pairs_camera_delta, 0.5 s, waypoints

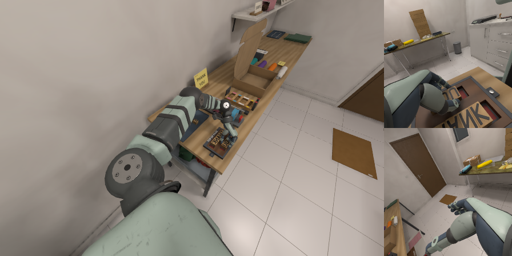R 456 134 194, 9 -53 84, 95 29 8, 81, tips 13 -10 103, 18 89 104, 3 90 105, -11 90 102. L 179 86 686, -34 86 37, -79 -48 39, 15, tips 12 -20 104, 13 -59 105, 5 -38 53, -8 -36 47. Base. Head 49 51. Camera 621, 0 -62 -78

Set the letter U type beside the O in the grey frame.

R: position x=+0 y=+0 z=+0 rotation rx=+0.0 ry=+0.0 rz=+0.0 | L: position x=+0 y=-1 z=-1 grip=+5 thumb thumb_x=-1 thumb_y=+3 thumb_z=+0 index index_x=+0 index_y=-3 index_z=+0 ring ring_x=+0 ring_y=+0 ring_z=+0 | base forward=+0 left=+0 turn_left=+0.0
